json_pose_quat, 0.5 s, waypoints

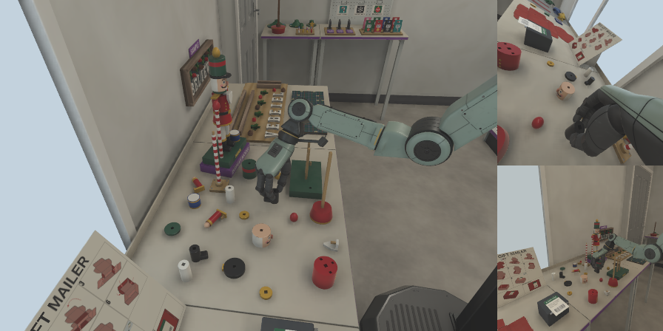R 672 -76 78, 0 0 -100, 62 78 0, 20, tips 20 36 148, 31 76 150, 8 75 150, -14 52 68. Base. Camera 581 653 739, 18 -77 -61, -98 -21 -3
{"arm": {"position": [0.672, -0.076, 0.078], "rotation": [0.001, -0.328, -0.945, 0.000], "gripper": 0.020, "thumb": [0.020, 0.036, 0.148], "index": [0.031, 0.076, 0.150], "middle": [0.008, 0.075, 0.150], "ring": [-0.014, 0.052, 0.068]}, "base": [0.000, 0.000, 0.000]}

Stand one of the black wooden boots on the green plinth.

{"arm": {"position": [0.672, -0.076, 0.128], "rotation": [0.002, -0.329, -0.944, 0.001], "gripper": 0.004, "thumb": [0.021, 0.051, 0.144], "index": [0.030, 0.067, 0.148], "middle": [0.007, 0.068, 0.147], "ring": [-0.014, 0.051, 0.068]}}
